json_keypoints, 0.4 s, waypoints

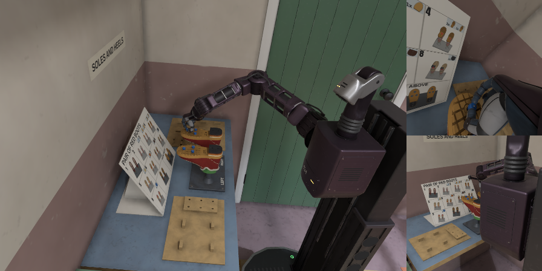R 527 -424 947, 2 -3 -100, 47 -88 4, 3, tips 15 27 91, 17 48 92, 6 38 53, -9 36 47, -18 35 43. Base. Camera 585 691 1676, -10 -82 -56, -100 8 6
{"arm": {"points": [525.0, -419.6, 1067.1, 521.7, -413.5, 946.7, 532.3, -433.7, 947.6], "thumb": [14.8, 27.3, 90.5], "index": [17.0, 47.9, 91.8], "middle": [5.7, 37.7, 52.7], "ring": [-8.9, 35.8, 47.1], "little": [-18.2, 34.7, 42.9]}, "base": [0.0, 0.0, 0.000]}

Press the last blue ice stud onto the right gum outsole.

{"arm": {"points": [525.7, -420.9, 1059.5, 522.3, -415.2, 939.3, 531.7, -432.9, 939.9], "thumb": [15.5, 33.3, 87.9], "index": [17.0, 40.7, 87.9], "middle": [5.7, 37.7, 52.6], "ring": [-8.6, 35.6, 47.2], "little": [-17.7, 34.3, 43.2]}, "base": [0.8, 0.6, 0.000]}
